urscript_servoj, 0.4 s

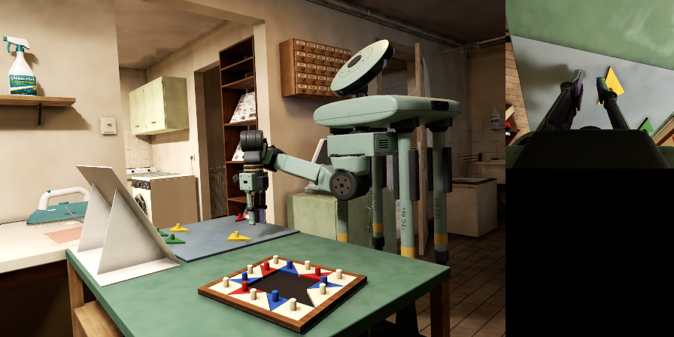R joints 81 103 -69 125 -67 99 125, 575 -94 69, 1 0 -100, 97 23 1, 24. Torso joints 581. Base. Camera 1194 773 294, -58 -81 -6, -81 58 -5
servoj([1.4064, 1.7983, -1.1999, 2.1785, -1.1717, 1.7241, 2.1863])
rq_move(205)
set_torso([0.581])
set_base([0.000, 0.000, 0.0000])

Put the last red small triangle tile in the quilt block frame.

servoj([1.7197, 1.8153, -1.2150, 2.1614, -1.1694, 1.7182, 1.8548])
